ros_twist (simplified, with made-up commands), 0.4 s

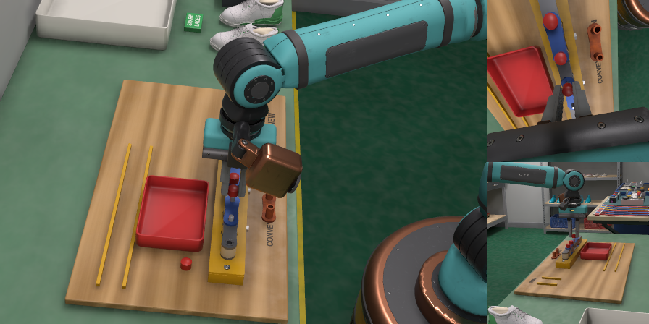R 709 22 99, 0 0 -100, -92 39 0, 17. Camera 1132 929 972, -33 -70 -63, -93 35 10

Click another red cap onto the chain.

twist: {linear: {x: -0.001, y: 0.000, z: -0.029}, angular: {x: 0.00, y: 0.00, z: 0.00}}
gripper: {position: 0.000}
